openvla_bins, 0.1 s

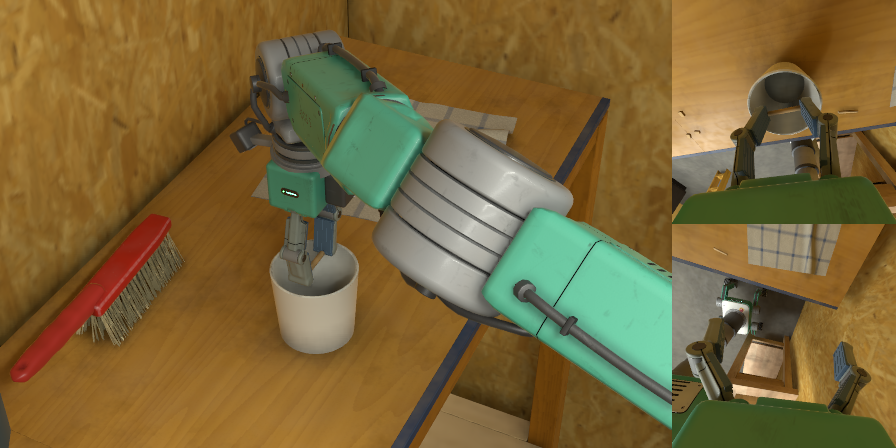R 244 -309 1179, 3 78 63, 40 -58 71, 116. L -23 35 1143, 3 78 63, 46 -57 68, 40. Camera 844, -3 -78 -63

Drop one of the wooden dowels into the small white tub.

128 128 128 128 128 128 255 128 128 128 128 128 128 120
